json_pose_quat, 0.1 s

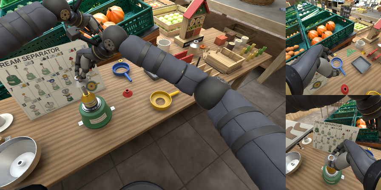R 477 285 1065, -37 44 -82, 76 65 1, 12, tips 15 26 124, 15 62 126, 6 45 63, -10 42 56, -22 42 51. L 707 243 1109, 23 -52 -82, -91 -40 0, 35, tips 15 -12 124, 15 -81 125, 6 -44 74, -10 -40 66, -21 -39 59. Base. Head 6 50. Camera 126 8 1406, 63 6 -77, 10 -100 0
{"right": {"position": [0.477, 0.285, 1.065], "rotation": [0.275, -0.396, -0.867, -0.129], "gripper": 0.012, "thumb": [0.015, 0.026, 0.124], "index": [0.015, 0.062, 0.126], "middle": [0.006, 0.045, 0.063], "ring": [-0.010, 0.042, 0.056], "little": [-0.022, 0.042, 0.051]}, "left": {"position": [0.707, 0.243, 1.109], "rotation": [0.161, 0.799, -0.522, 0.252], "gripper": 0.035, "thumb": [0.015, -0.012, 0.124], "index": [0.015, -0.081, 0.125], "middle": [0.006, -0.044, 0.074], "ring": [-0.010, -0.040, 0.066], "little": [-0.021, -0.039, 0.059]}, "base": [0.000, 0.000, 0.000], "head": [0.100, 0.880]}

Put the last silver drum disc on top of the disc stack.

{"right": {"position": [0.477, 0.285, 1.060], "gripper": 0.000, "thumb": [0.016, 0.038, 0.121], "index": [0.017, 0.050, 0.122], "ring": [-0.011, 0.042, 0.057], "little": [-0.021, 0.042, 0.051]}, "left": {"thumb": [0.014, -0.012, 0.124], "middle": [0.006, -0.043, 0.074], "little": [-0.021, -0.040, 0.059]}, "head": [0.098, 0.881]}
